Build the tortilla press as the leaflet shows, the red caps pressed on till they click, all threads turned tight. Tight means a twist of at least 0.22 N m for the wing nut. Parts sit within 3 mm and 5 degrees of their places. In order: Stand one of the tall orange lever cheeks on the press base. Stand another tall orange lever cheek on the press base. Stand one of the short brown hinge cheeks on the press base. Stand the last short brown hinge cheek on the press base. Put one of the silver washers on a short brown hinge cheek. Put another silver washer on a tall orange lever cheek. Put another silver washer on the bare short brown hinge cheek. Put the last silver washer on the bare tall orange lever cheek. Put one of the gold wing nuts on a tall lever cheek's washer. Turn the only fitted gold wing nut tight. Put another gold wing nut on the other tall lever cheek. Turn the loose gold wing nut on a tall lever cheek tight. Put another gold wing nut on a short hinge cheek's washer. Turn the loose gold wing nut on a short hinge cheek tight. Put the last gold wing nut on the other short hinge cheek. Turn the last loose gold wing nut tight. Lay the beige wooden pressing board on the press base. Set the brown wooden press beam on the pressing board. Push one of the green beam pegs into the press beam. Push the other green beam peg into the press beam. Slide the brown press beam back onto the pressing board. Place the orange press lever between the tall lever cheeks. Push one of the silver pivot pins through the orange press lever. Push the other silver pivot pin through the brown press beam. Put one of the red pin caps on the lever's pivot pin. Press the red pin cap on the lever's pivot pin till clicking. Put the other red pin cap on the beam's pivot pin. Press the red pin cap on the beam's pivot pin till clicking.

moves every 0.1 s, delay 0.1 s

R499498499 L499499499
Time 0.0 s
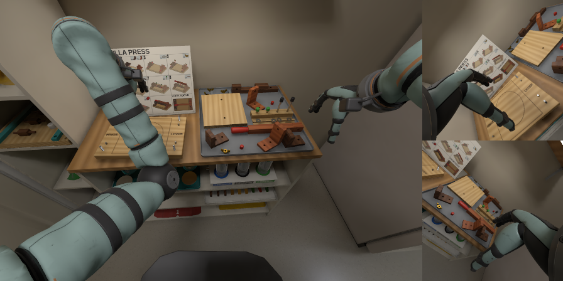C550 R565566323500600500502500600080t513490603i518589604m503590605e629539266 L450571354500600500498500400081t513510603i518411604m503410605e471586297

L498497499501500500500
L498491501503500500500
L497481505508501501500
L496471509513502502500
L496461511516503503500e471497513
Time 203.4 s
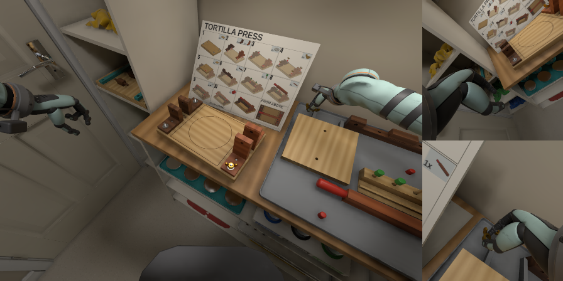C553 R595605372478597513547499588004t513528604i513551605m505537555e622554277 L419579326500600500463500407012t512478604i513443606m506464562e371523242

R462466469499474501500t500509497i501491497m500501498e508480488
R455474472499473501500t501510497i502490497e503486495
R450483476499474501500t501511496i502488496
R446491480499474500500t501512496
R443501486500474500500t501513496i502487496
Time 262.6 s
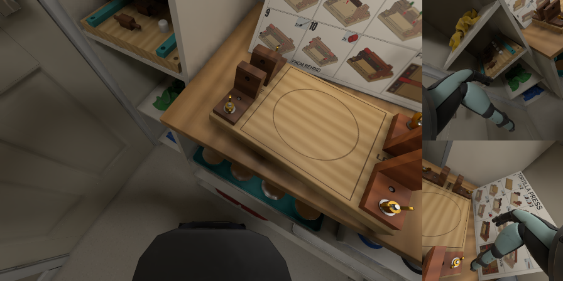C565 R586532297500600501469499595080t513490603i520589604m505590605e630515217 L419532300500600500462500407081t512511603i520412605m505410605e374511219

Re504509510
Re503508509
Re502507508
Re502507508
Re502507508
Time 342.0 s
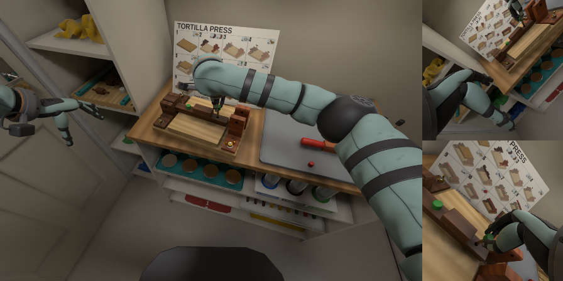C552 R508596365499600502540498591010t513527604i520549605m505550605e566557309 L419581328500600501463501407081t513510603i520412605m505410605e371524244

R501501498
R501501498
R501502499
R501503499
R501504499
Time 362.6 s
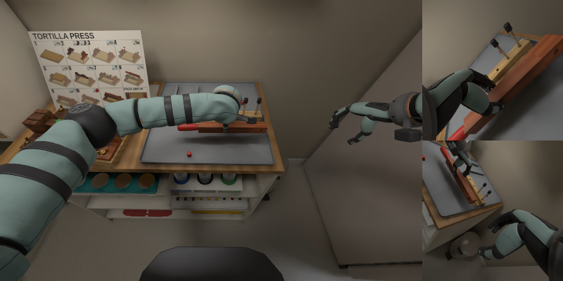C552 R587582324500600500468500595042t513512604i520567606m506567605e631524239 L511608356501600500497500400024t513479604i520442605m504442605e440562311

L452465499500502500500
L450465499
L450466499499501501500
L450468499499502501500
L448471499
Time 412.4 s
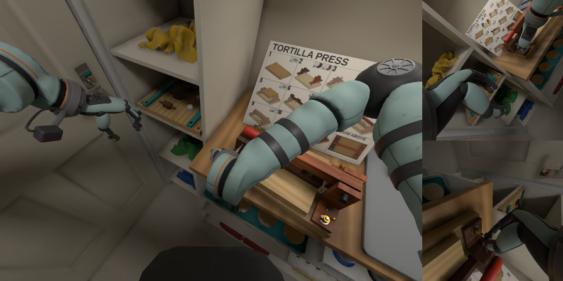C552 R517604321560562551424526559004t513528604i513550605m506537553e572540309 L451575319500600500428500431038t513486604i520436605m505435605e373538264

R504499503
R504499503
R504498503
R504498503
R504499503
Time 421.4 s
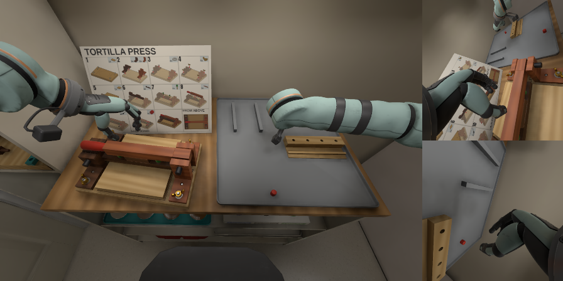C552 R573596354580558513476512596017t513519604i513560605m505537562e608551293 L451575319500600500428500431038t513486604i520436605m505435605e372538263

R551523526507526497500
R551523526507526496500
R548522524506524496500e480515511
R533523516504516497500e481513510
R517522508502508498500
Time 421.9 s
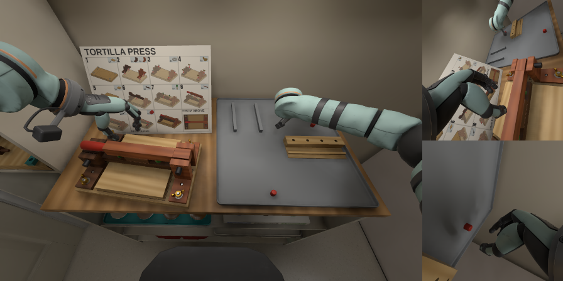C552 R600609367582553479524502597017t513519604i513560605m505537562e602561296 L451575319500600500428500431038t513486604i520436605m505435605e372538263

R507513502501503499500
R501503500
hold
hold
hold
hold
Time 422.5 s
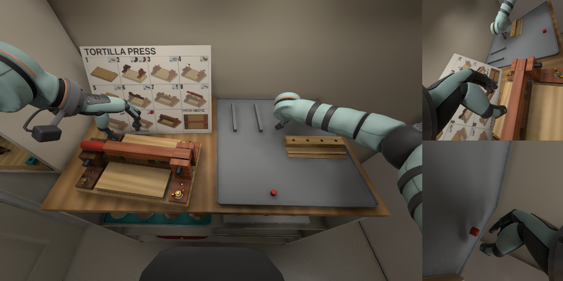C552 R603614369582553476528500596017t513519604i513560605m505537562e598564297 L451575319500600500428500431038t513486604i520436605m505435605e372538263

R501506499
R501514499
R500515498
R500511498
R500505499
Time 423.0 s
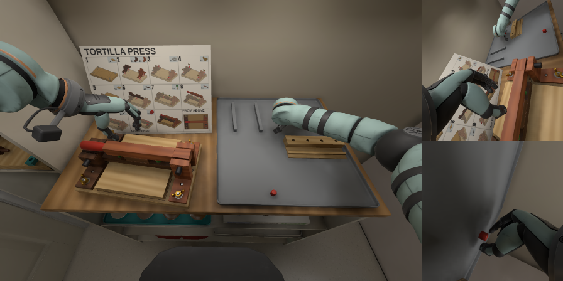C552 R603620368582553476528500596017t513519604i513560605m505537562e597567297 L451575319500600500428500431038t513486604i520436605m505435605e372538263

hold
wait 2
R501498498t500503500i500497500
Rt500508500i500492500
Rt500506500i500494500
Rt500505499i500494499m500500499
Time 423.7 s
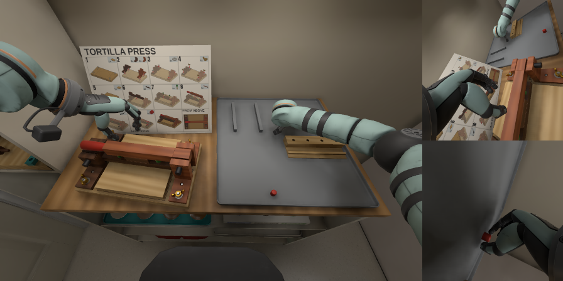C552 R603621368582553476528500596010t513523604i513555606m505537562e596568297 L451575319500600500428500431038t513486604i520436605m505435605e372538263

Rt499500500i500498500m501500500
Rt499503500i500495500m500500501
Rt500499500i500499500m500500501
Rt501506499i501493498m500500499
Rt501511497i502489496m500500497
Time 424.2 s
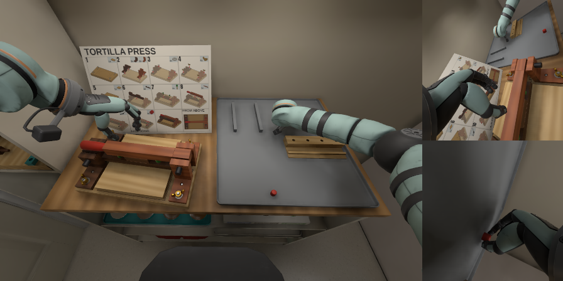C552 R603621368582553476528500596006t513525604i513551606m505537563e596568297 L451575319500600500428500431038t513486604i520436605m505435605e372538263

Rt501514496i502488496
R500499499t501514496i502488496m500500497
Rm500500497
hold
Rm500500497
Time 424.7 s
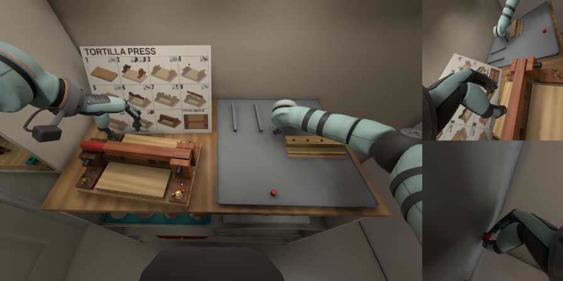C552 R603621369582553476528500596004t512527604i513550605m505537558e596568298 L451575319500600500428500431038t513486604i520436605m505435605e372538263

hold
Lt500499500i500499500
Rt502513496m500500498 Lt513493501i500491500m500496501
Lt534477495i501473496m500486502
Lt544460482i502456485m500457496
Rm500500498 Lt532447467i502458480m499444483
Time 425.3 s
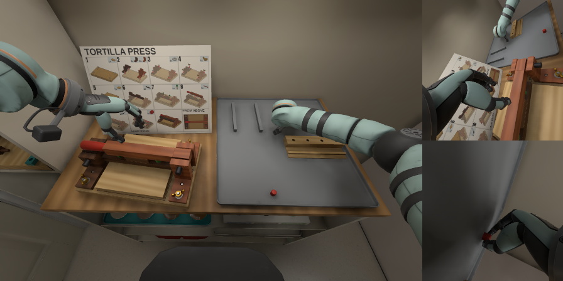C552 R603621369582553476528500596004t512527604i513550605m506537555e596568298 L451575319500600500428500431040t536475604i521418604m505426607e372538263

Lt500444462i501471481m498458482
Lt489462472i500486488m498480486
Lt490484489i500496496m499493493
Lt497500501i497508508m500502501
Lt497512509i492533522m499532515
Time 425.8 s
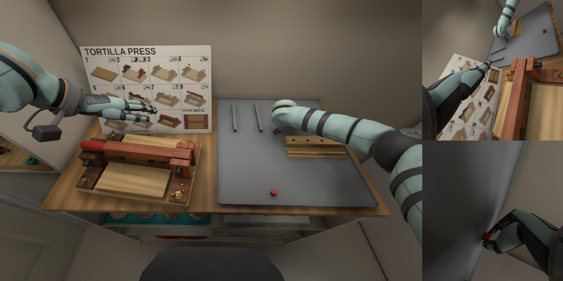C552 R603621369582553476528500596004t512527604i513550605m506537553e596568298 L451575319500600500428500431024t551415563i522382584m503375589e372538263

Lt489524511i493561523m500573505
Lt479534506i496567512m502579475
Lt473536496i499544502m502553459
Lt480526493
Lt488514496i500506499
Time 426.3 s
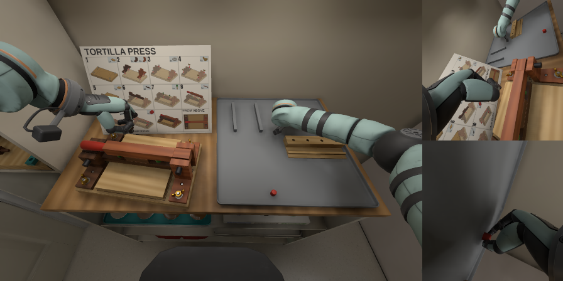C552 R603621369582553476528500596004t512527604i513550605m506537553e596568298 L451575319500600500428500431000t527452572i514454606m505462570e372538263

Lt494506498m500501495
R500497499 L501499498500501501500
R499485498501499501500t503513496m500501500 L506501495498508503500t498502499i500503499
R494474497501497503500 L512504491495516507500
R475476491502490510500e518482493 L517507487494522511500
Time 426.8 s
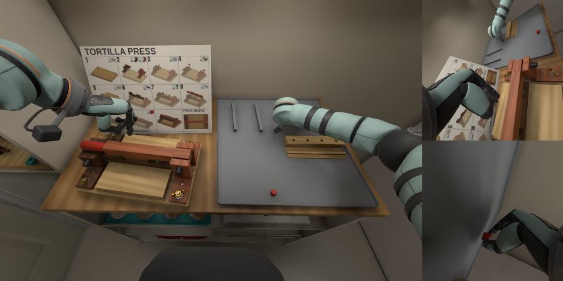C552 R602617368581554478527500596004t513527604i513550605m506538553e598566297 L452576318496600498422496437000t518462568i514458605m505463562e373539265

R456482484503482517500 L520509484494526513500
R448485480501478521500 L521510482495528514500
R446487480500476522500 L521509482497529515500
R445489481498476523500 L521509482499529515500
R445489483495477523500e510491493 L521510482500528515500
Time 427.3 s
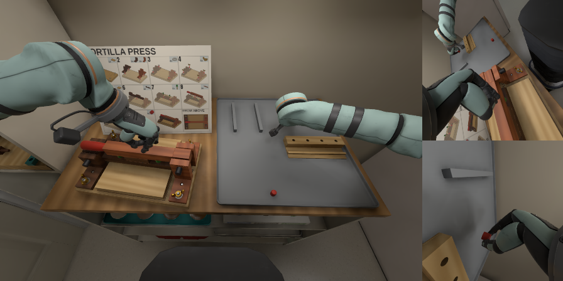C552 R576609361561579507489500599004t513527604i513550605m506538553e609558291 L462581309468595499406468485000t517463568i514459605m505463562e384543284

R445488483494476522500e506492496 L520510482501528515500
R444489483492476522500e503496498 L519510482503528515500
R445489484490476521500 L519510480505528514500
R445488485488476520500 L519510480507529513500
R444489485486476519500 L518511480508529512500
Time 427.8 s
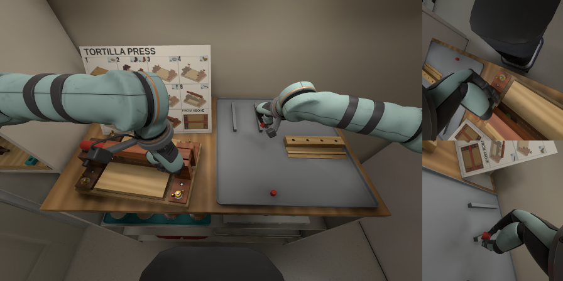C552 R544604352520597512446501584004t513527604i513550605m506538553e612555289 L472587300449581529424442530000t517463568i514459605m505463562e404543301

R443489485485476518500 L517512483509527511500
R443489486484476516500 L513515493507519508500e529512512
R442490487482476515500 L508516503504511504500
R441490487481476513500 L503510505502506501500
R441490487480476511500
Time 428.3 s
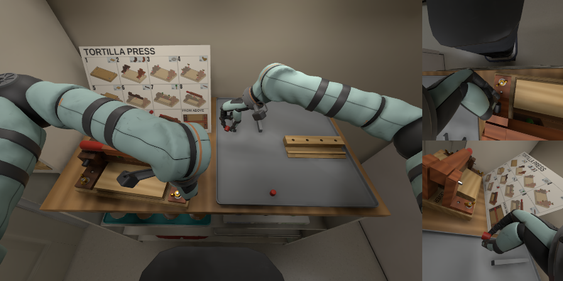C552 R512599344491598482414501551004t513527604i513550605m506538553e599557298 L480595297453568557450427546000t517463568i514459605m505463562e422545309

R441490486480477509500 L499499498
R445492484481479507500
R462498481487485504500
R480504480493492502500
R493503487
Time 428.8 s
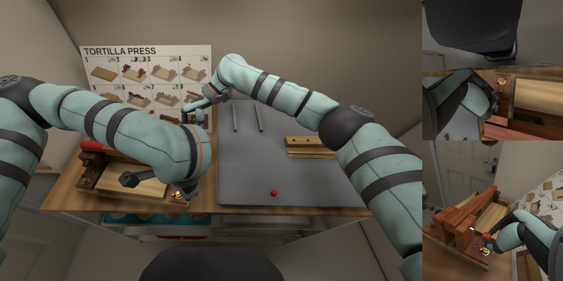C552 R486596335492586449401500516004t513527604i513550605m506538553e569562308 L480595297454568557450427546000t517463568i514459605m505463562e424546309

R499500495 L502499499
hold
hold
hold
hold
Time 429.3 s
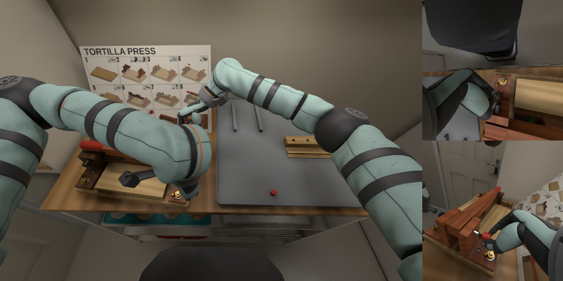C552 R484597333492585448401500515004t513527604i513550605m506538553e567563308 L480596298454568557450427546000t517463568i514459605m505463562e423547309

R501499496499501500500 L502500501
R500500494499502500500 L503502504
R500499495 L503501504
L502500503
L501499503
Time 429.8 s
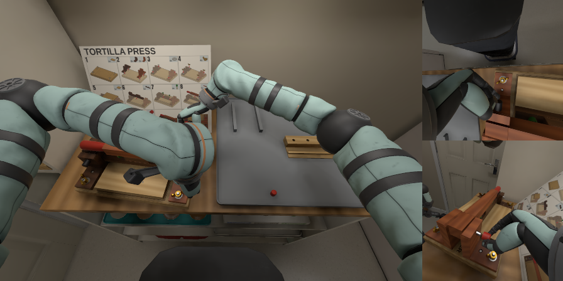C552 R484598332491584447401500517004t513527604i513550605m506538553e568564307 L481597299454568557450427546000t517463568i514459605m505463562e423548309

L500499503
Li500501500
R500499499t500513496
hold
hold
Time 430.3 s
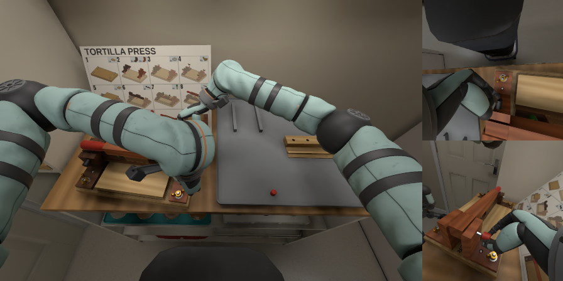C552 R484598332491584447401500517004t513527604i513550605m506538553e568564308 L481597301454568557450427546000t517463568i514459605m505463562e423548310

R501499498
R501499496500501500500
R500499495
R500499495
R500498495
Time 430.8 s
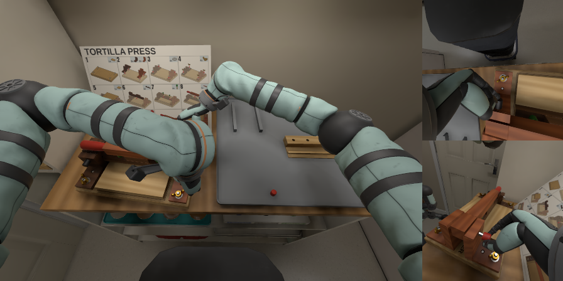C552 R484598330491584447402500517004t512527604i513550605m506538553e569564307 L481597301454568557450427546000t517463568i514460605m505463562e423548310

R500498495
R500499497
hold
R500499499
hold
Rt503517494i503484494
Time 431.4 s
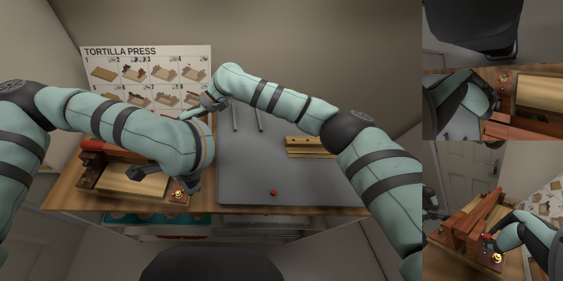C552 R484598329491584447402500518004t512527604i513550605m506538553e570564307 L481597301454568557450427546000t517463568i514460605m505463562e423548310

R500499498500502500500t505528486i506473485m500500501 L500499501
R500499496500504500500t507537478i508465477 L501499502
R500499495500505500500 L501498503
R500498495500505500500t507536478i508465476m500500499 L500498504i500502499
R500497494500505501500 L500499504
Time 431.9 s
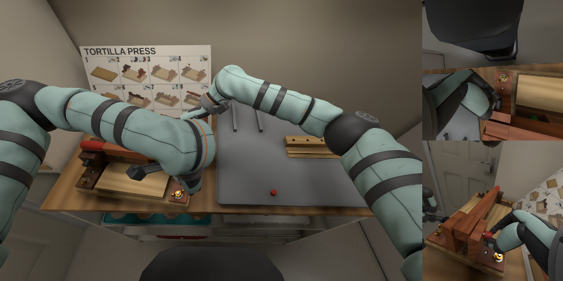C552 R484598328488585448403501524000t510532602i514548604m506538554e572565307 L481596301454568557450427547000t517463568i514459605m505463562e423548310

R500494494500505501500t510531481 L500499504
R500493495500505500500t509529482 Li500501500
R499493495500504501500
R499493495500502501500 L501499501
Li500504498
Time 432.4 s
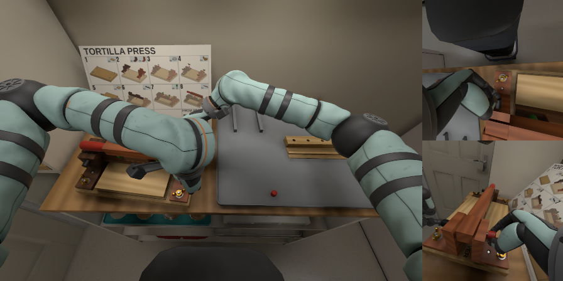C552 R484599327483584449405500532000t506536600i514546604m506538553e577565305 L481596301454568557450427547000t517463568i514458605m505463562e423548309

Li500504498
Li500505498
hold
R499493495500495501500 L500498503
R498493494500490501500 Li501506498
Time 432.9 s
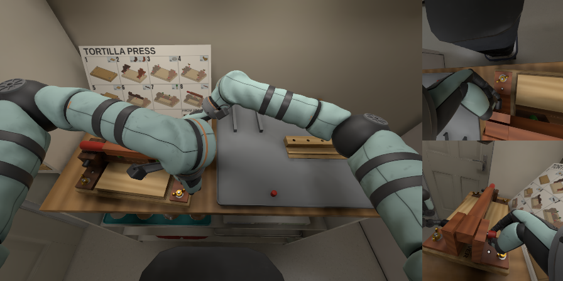C552 R484599327483584449405501532000t506537600i514546604m506538553e577565305 L482597301454568557450427547000t517463568i514459605m505463562e423548309

R497493494501488501500 L500499504i501505498
R497493493500488501500
R497493493500492500500 L500499504i500505498
Li500504499
Li500506498
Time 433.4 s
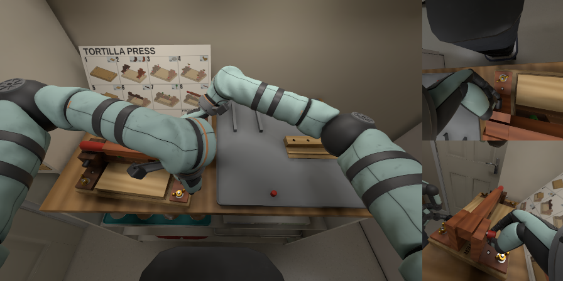C552 R484599327491584447402501517000t506536601i514546604m506538553e571565306 L482597301454569556450428547000t517463568i515458605m505463562e423548309

Li500505498
R498493492500499501500 Li500506498
R499493492500505501500 L500499505
R500493492500511500500
R500493491500514500500 L500498506
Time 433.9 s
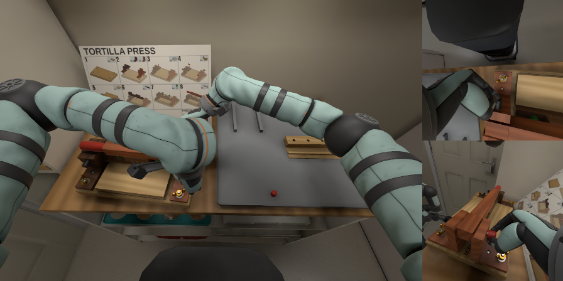C552 R484599327487584448403500524000t506537600i514546604m506538553e573565306 L482597301454569556450428547000t517463568i514460605m505463562e423548309

R500494491500513501500
R500493492500507501500 Li500504498
R499493492500502501500
Li501505498
hold
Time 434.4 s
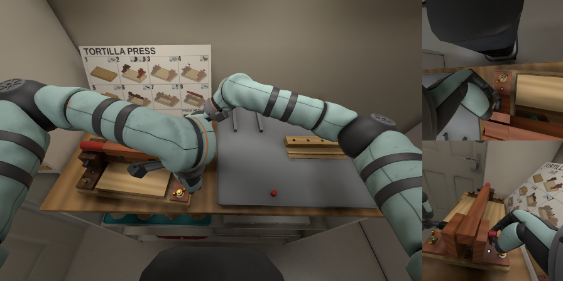C552 R485599327479585451408500540000t505538600i514546604m506538553e580565304 L482596301454569556450428547000t517463568i514460604m505463562e423548309

R498494492499498501500
R498494493500494501500 L500499506
R497493493500489501500
R496493492500487501500
R496493492500488501500
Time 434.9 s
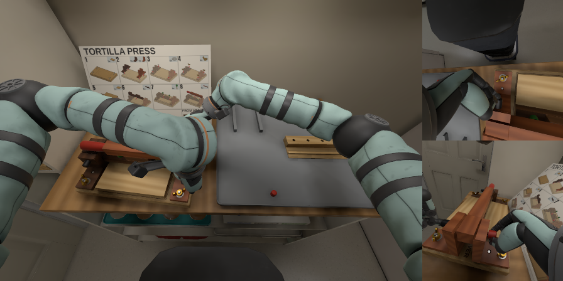C552 R484599327484584449405501531000t505538600i514546604m506538553e577565305 L482597301454569556450428547000t517463568i515460604m505463562e423548309

R497494491500492501500
R497494491
hold
Li499504498
hold
R498494494500497500500 L499499503
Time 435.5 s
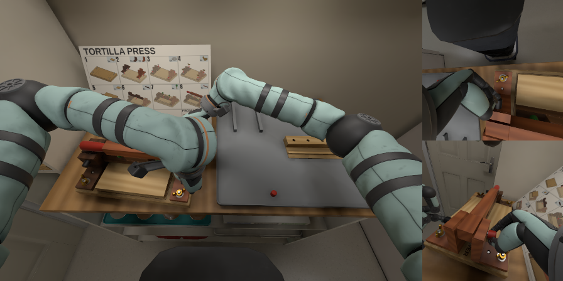C552 R484599327487585448403500524000t506538600i514546604m506538553e574566305 L482597301454569556450428547000t517463568i515460604m505463562e423548309

R498494496500496500500 L499498501
R499494499500496500500 L499498498
R499493501500496500500 L499499496
Ri507470479 L499499496i499501500
Li499498501
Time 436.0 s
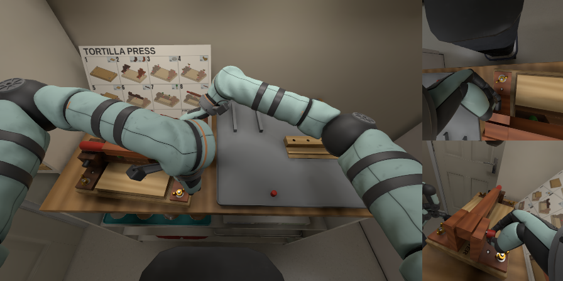C552 R484599328490584447402501519000t508537600i514544603m506538553e572565306 L481597300454568557450427546000t517464568i515464603m505463562e423548309

R500493499 Li499496502
Li500499500
L500498498i500499501
hold
L501498497
L501497497i500498501
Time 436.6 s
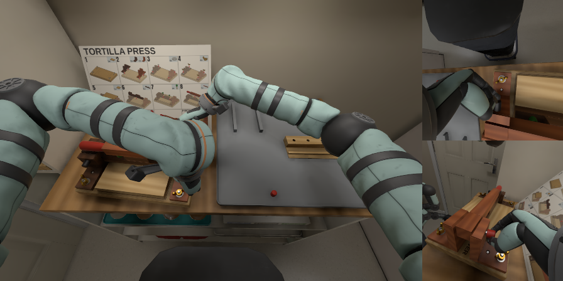C552 R484599328490584447402500519000t508537600i514544603m506538553e571565306 L481597300454568557450427546000t517463568i515461604m505463562e423548309

hold
hold
hold
R500498498
hold
hold
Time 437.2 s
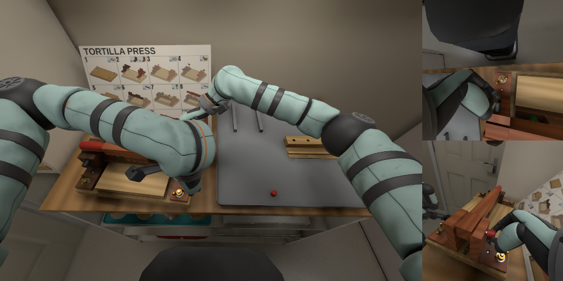C552 R484599328490584447402500519000t507537600i514544603m506538553e571566306 L481596300454568557450427546000t517463568i515459605m505463562e423547309

hold
Rt508525486i506473482
Rt504512495i503487494
Rt501500500i500500501
Rt501500500i500501500
Rt501501499i500501499
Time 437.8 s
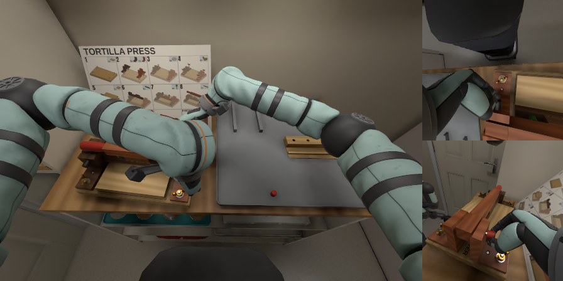C552 R484599328490584447402500519000t506534601i514545604m506538553e571566306 L481596300454568557450427546000t517463568i515459605m505463562e423547309

Rt501501499i500500499
Rt501499499i500502499
Rt504490501i499510501m500499504
Rt507487502i499514501m500499503
Rt508486502m500499506
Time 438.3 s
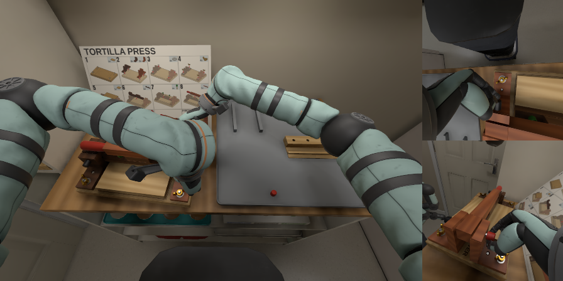C552 R484599328490584447402500519002t507529602i513550604m506538553e571565307 L481596300454568557450427546000t517463568i515459605m505463562e423547309

Rt504494502i500504501m500500505
Rm499500505
Rm499500504
R502492502m500500502
R502482507
